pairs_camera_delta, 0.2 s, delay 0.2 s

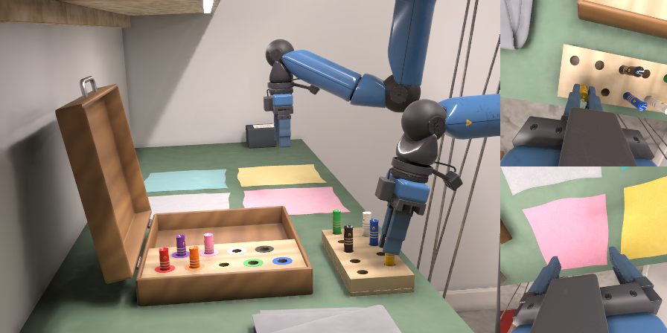R 86 -73 1616, 4 97 22, -8 -22 97, 94. L 246 137 1070, -21 96 20, -7 -22 97, 16. Base. Camera 449, -4 -97 -22

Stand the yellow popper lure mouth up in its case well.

L: position x=+0 y=-6 z=-1 rotation rx=+0.0 ry=+0.0 rz=+0.1 grip=-3 | base forward=+0 left=+0 turn_left=+0.0
